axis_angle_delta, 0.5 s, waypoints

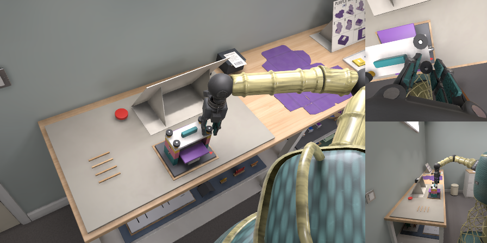R 547 -365 176, 0 0 -100, -60 -80 0, 33. Base. Camera 130 248 1097, 43 -46 -78, -65 -76 10

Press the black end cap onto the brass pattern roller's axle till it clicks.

position: 0.2 -0.3 1.6; rotation: -0.31 -0.33 0.89 1.0; gripper: 3.3
